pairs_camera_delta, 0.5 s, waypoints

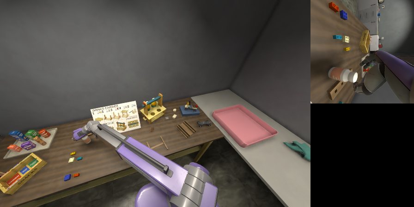R -595 260 839, -45 22 87, -74 45 -50, 52, tips 15 14 122, 24 81 123, 6 81 123, -9 32 78, -18 32 70. Base. Camera 897, 0 -74 -67

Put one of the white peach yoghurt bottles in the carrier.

position x=-14 y=+9 z=+32 grip=-9 thumb thumb_x=+0 thumb_y=+6 thumb_z=+0 index index_x=+0 index_y=-5 index_z=+0 middle middle_x=+0 middle_y=-5 middle_z=+0 ring ring_x=+0 ring_y=-1 ring_z=-2 little little_x=+0 little_y=+0 little_z=+0 | base forward=+0 left=+0 turn_left=+0.0
